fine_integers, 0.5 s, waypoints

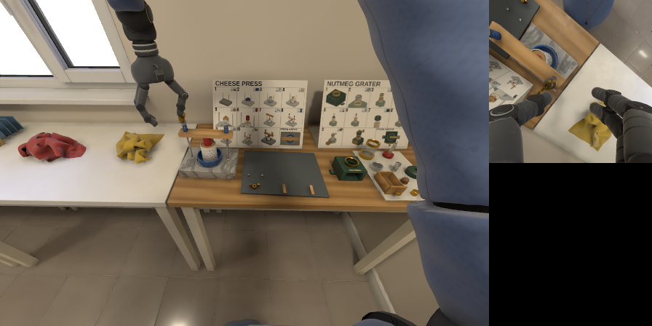R 722 194 1059, 0 0 -100, -44 90 0, 68, tips 0 -44 176, 15 47 178, -15 47 178. Base. Head -6 42. Camera 139 -9 1349, 73 -8 -68, -11 -99 0
72186,19352,105935,7154,-30550,35,6822,0,-4389,17618,1517,4686,17786,-1517,4681,17818,0,0,0,-1055,7380

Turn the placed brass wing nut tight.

69150,16794,105977,7169,-30571,19,7406,0,-4946,17665,1517,4676,17794,-1517,4620,17806,2,3,2,-1051,7373
